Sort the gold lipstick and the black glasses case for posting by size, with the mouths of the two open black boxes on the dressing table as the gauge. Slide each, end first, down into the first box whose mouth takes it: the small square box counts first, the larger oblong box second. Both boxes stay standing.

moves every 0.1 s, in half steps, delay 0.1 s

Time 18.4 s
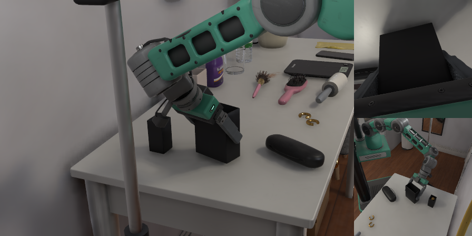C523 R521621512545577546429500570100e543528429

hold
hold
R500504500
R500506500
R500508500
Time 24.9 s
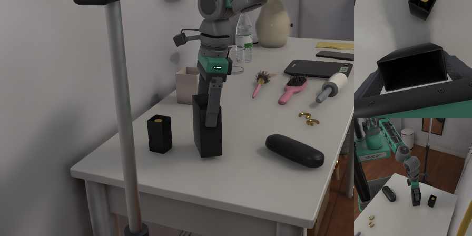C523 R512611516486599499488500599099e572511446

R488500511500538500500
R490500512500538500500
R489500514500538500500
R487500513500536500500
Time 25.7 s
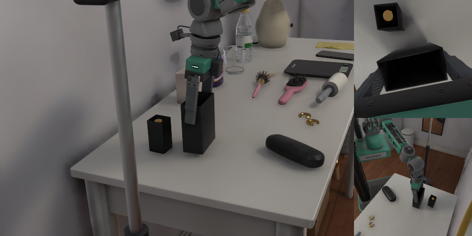C523 R507612521487599505539500592099e568514447

R497516503
R499506502500504500500
hold
hold
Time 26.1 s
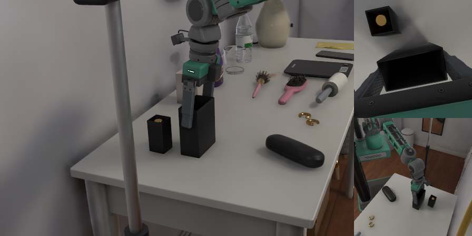C523 R507614522487599506546500589099e567515447

hold
R500500500500500500511
hold
hold
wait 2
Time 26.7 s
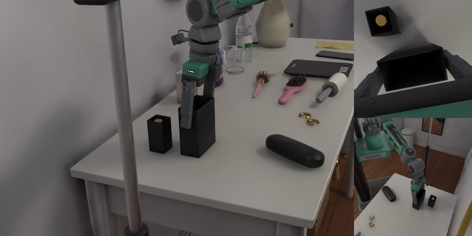C523 R507614522487599506546500589110e567515447

hold
R511496493
R528490484
R551482474
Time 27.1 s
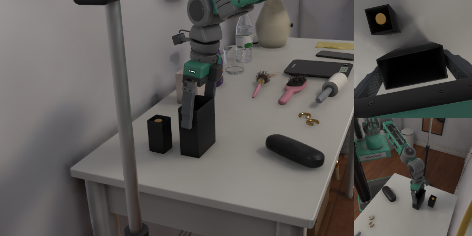C523 R508614521488599506546500589110e568515447

R572478465498502499500
R585480468495510493500
R594488478490522487500
R600500493485530483497
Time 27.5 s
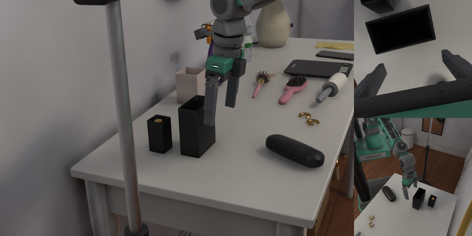C523 R523610515490599505551500586110e575503441

R604510504482534481500
R599518510482534481500
R594528511485534480500
R579540507487530482500
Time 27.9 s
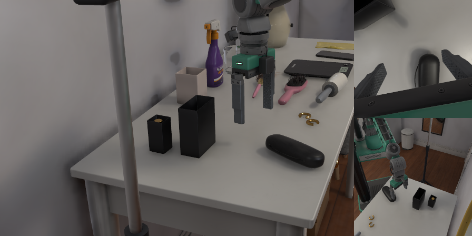C523 R544612516502600495570502572110e580503444

R557552499488526486497
R534548496492518491500
R512526497497508495497
R503506500
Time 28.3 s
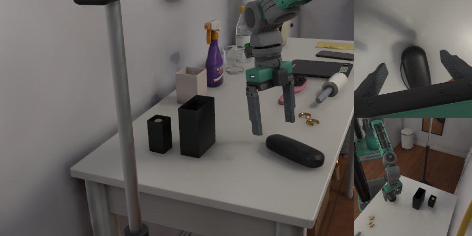C523 R554622516509599486580501559101e580510450

R498500499501500498497
hold
R500500500500500500497
R500500500
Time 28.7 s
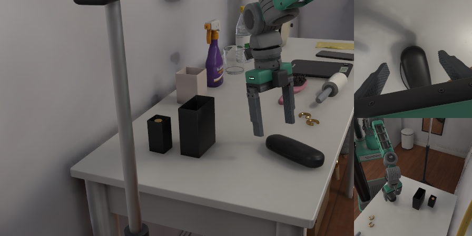C523 R554622516510599487581500559095e580510450

R500502500500498500495
R501518498
R504536495500500500500
R505544494
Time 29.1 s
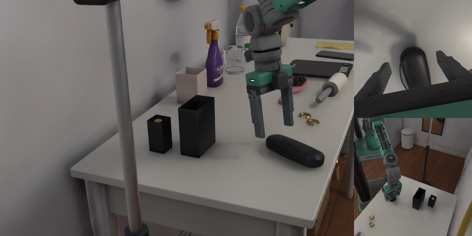C523 R555624515510599487580500560090e580511450

R504540495
R503534493
R504528495
R501514498
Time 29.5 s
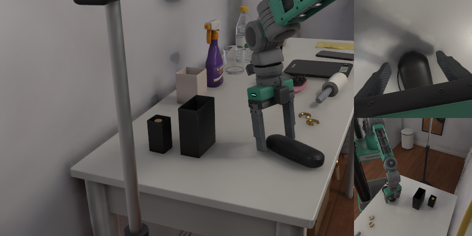C523 R555632514510599486580500559090e579514452

R500506500
hold
R500500500500500500460
R500498500500500500460
R500498500500500500460
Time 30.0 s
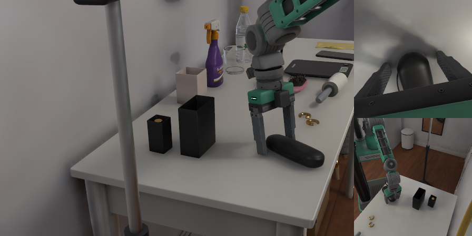C523 R556634514510599486580500559090e579515452

R500500500500500500460
R500500500500500500461
hold
hold
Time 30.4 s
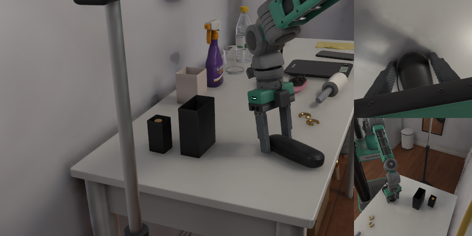C523 R556634514510599486580500559060e579515452

hold
hold
hold
R500474500503500503500
R499450502507498508500
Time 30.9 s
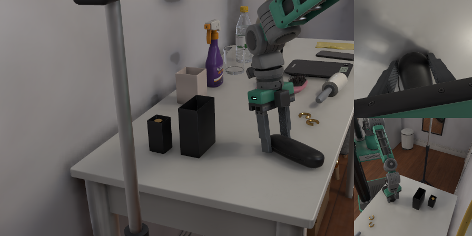C523 R556634514510599486580500559057e579515452

R496432505516496515500
R493430505522494523500
R488426506524494527500
R484426507526494528500
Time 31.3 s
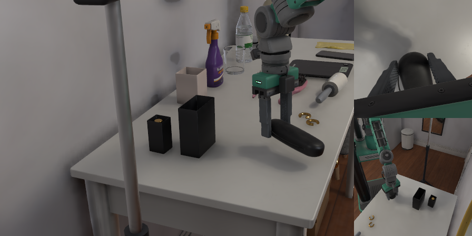C523 R554620515498600500578502562057e587499442

R480426509527494530500
R477428507526494528500
R473428509526494528500
R467430509526492528500
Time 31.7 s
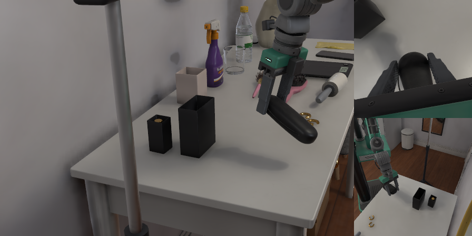C523 R550605517477595519575505566057e594489430

R461432510527492530500
R457432509527494530500
R454436509527494530500
R450440511527494527500
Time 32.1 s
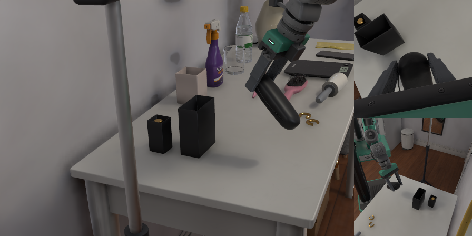C523 R542590519457583535570507571057e599484421

R446442510527492527500
R441444509527492530500
R438448510527494530500
R437450511527494530500
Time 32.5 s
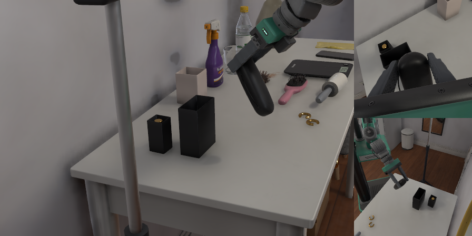C523 R532580521442567546566506575057e599483419

R436452510527494530500
R436454510527492530500
R434458509529492528500
R434464509529494528500
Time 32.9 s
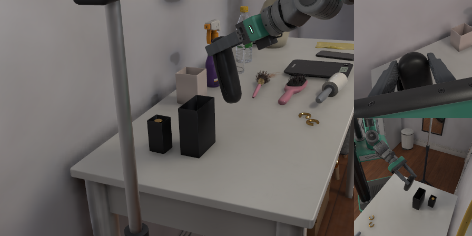C523 R518570523428544554561504579057e598485421

R441486507526494526500
R455506505521494522500
R476512504
R492506501503500505500
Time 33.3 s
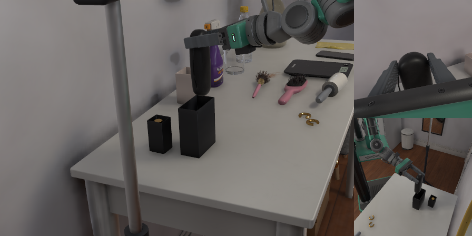C523 R506566524420520556557500582057e594491430

R500500497502500501500
hold
hold
hold
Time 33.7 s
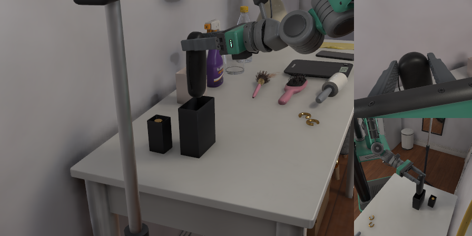C523 R505567524419517556557500582057e593493432

R500512500
R497526500500498500500
R497534500
R499536502
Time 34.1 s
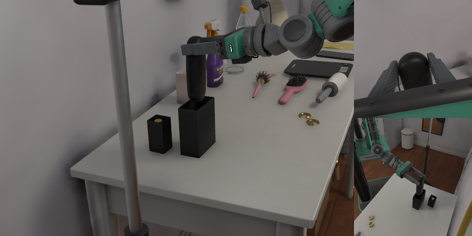C523 R505570524419517556557500582057e593494433

R501540498500498500500
R501548498
R500556500
R500566500
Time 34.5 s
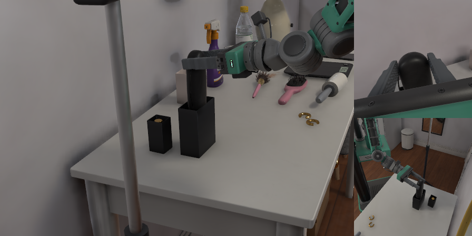C523 R505579524418517555556500583057e591499438

R500570500
R500570500
R501560498
R501546498
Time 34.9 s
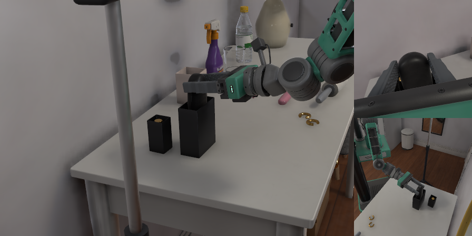C523 R505594525418517555556500583057e589509446

R501532498
R500522500
R500512500
hold
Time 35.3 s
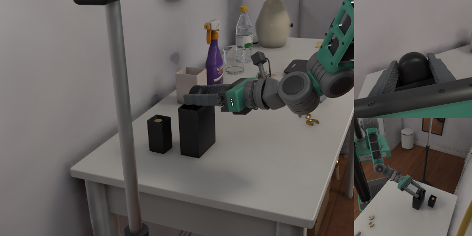C523 R505600524418517555556500583057e589515450

R500500500
hold
hold
R500500500500500500516
Re498494506
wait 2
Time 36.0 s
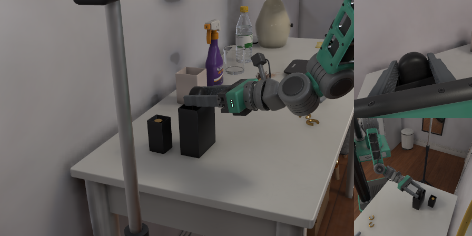C523 R505601525418517555556500583057e589515450

hold
hold
R512492492
R530478478
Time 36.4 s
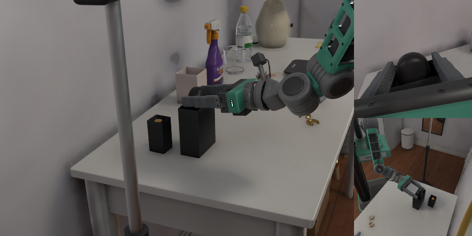C523 R505601525418517555556500583073e588515450

R550460466500500500537
R560446461
R557440461
R549442465
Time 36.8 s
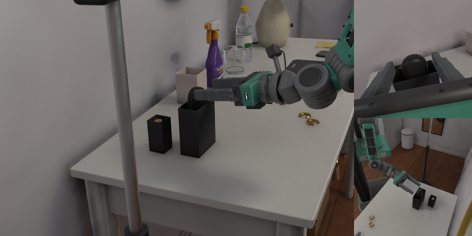C523 R514593519418517555556500583073e595508445

R534456476
R516478490
hold
hold
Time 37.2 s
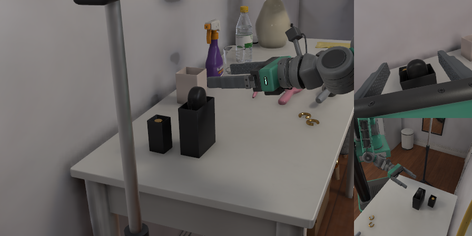C523 R522585513418517555556500583100e600500438

hold
hold
hold
hold
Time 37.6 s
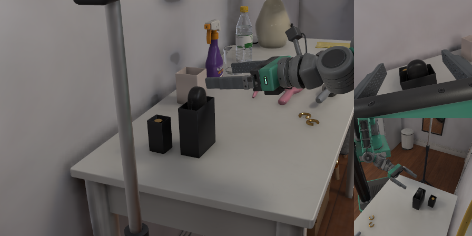C523 R521585514418517555556500583110e600500438

hold
hold
hold
hold
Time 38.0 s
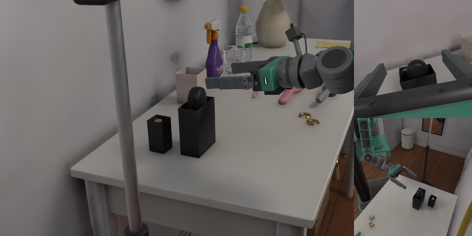C523 R521585514418517555556500583110e600500438

done
